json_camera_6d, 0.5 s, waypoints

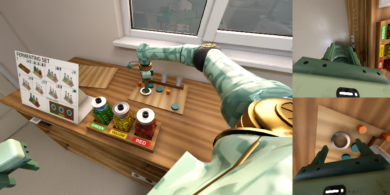R -7 -75 717, 0 71 71, -18 -69 70, 88. L -321 198 298, -12 61 78, 71 -50 50, 40. Base. Head -40 45. Camera 519, 0 -71 -71
{"right": {"position": [-0.007, -0.075, 0.717], "rotation": [-0.984, 0.127, -0.126, -0.179, -0.693, 0.698], "gripper": 0.088}, "left": {"position": [-0.321, 0.198, 0.298], "rotation": [-0.698, -0.615, 0.367, 0.705, -0.502, 0.501], "gripper": 0.040}, "base": [0.000, 0.000, 0.000], "head": [-0.697, 0.787]}

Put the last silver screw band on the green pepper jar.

{"right": {"position": [-0.002, -0.044, 0.743], "rotation": [-0.984, 0.127, -0.126, -0.178, -0.694, 0.698], "gripper": 0.088}, "left": {"position": [-0.321, 0.198, 0.298], "rotation": [-0.698, -0.615, 0.367, 0.705, -0.502, 0.501], "gripper": 0.040}, "base": [0.000, 0.000, 0.000], "head": [-0.697, 0.787]}
